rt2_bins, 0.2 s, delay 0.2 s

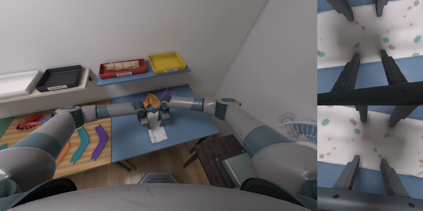R 570 -12 18, -6 16 -99, 95 30 -1, 49. L 543 82 19, 5 -16 -99, -96 -29 0, 48. Base. Head 0 52. Camera 132 0 808, 62 0 -79, 0 -100 0

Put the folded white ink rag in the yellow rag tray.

0 128 128 128 128 128 127 158 128 128 128 128 128 128 159 128 128 128 128 128
